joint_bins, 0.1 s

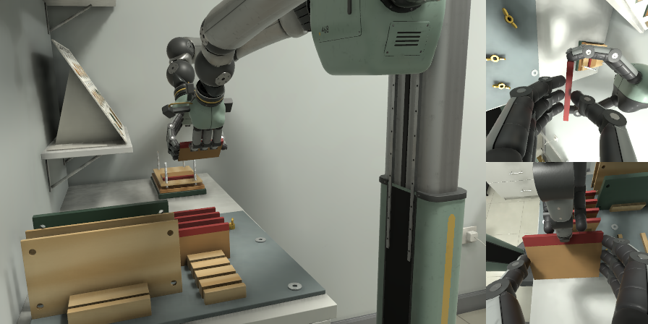R joints 60 59 -72 114 -58 11 139, 451 -115 1060, -3 66 -75, 100 3 -2, 100, tips 0 -63 145, 23 55 147, 0 55 147, -23 54 147. L joints 87 36 -105 115 -31 1 -104, 450 -71 1085, 1 -71 -70, 2 -70 71, 8, tips 0 14 144, 23 -11 147, 0 -11 147, -23 -11 147. Torso joints 892. Base. Camera 640 908 1236, -28 -94 -21, -96 29 -3

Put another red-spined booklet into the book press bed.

129 130 127 128 127 129 117 171 128 127 128 128 128 128 128 128 128 128 128 128 135 134 126 130 124 131 128 27 128 128 128 128 128 128 128 128 128 128 128 128 129 128 128 128
